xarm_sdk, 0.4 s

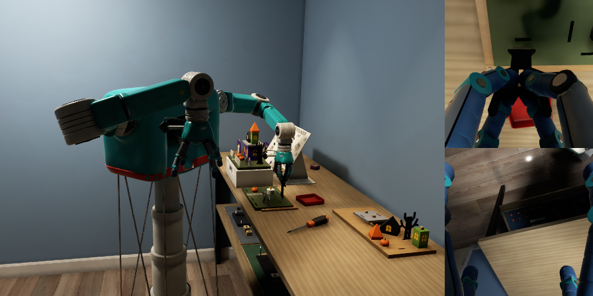R 381 -298 364, 0 1 -100, 30 96 1, 126, tips 0 -73 123, 72 0 123, 0 72 123, -72 0 123. L 292 426 125, -1 0 -100, -100 4 1, 4, tips 0 9 123, 9 0 123, 0 -8 123, -8 0 123. Base. Camera 995 -1102 658, -54 81 -23, 83 56 0
right.set_servo_cartesian([380.7, -297.6, 364.0, 179.6, -0.1, 162.8])
right.set_gripper_position(850)
right.move_thumb(0.0, -72.6, 123.2)
right.move_index(72.4, 0.0, 123.3)
right.move_middle(0.0, 72.4, 123.3)
right.move_ring(-72.4, 0.0, 123.3)
left.set_servo_cartesian([291.9, 425.8, 124.9, 179.6, 0.2, -92.3])
left.set_gripper_position(28)
left.move_thumb(0.0, 9.3, 122.5)
left.move_index(8.7, 0.0, 123.1)
left.move_middle(0.0, -8.3, 123.2)
left.move_ring(-8.4, 0.0, 122.6)
base.move(0.0, 0.0, 0.0)

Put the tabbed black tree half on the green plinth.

right.set_servo_cartesian([380.6, -297.5, 364.0, 179.6, -0.1, 162.8])
left.set_servo_cartesian([292.7, 423.7, 118.8, 179.6, 0.2, -92.3])
left.set_gripper_position(0)
left.move_thumb(0.0, 1.2, 118.4)
left.move_index(-6.3, -2.0, 114.0)
left.move_middle(1.0, 7.6, 114.1)
left.move_ring(5.6, -2.0, 114.6)
base.move(-0.2, 0.0, 0.0)
